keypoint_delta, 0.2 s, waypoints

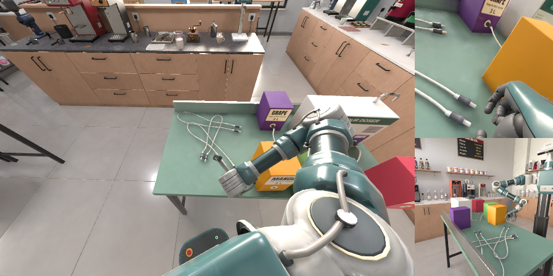R 135 633 255, -11 98 15, 82 1 57, 14, tips 17 26 107, 17 68 108, 6 44 74, -10 40 66, -21 39 60. Base. Camera 688, 0 80 61, 100 0 0

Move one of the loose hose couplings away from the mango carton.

R499505500505500501498500496t500500500i500500500m500499500r500500500l501500500 B500500500
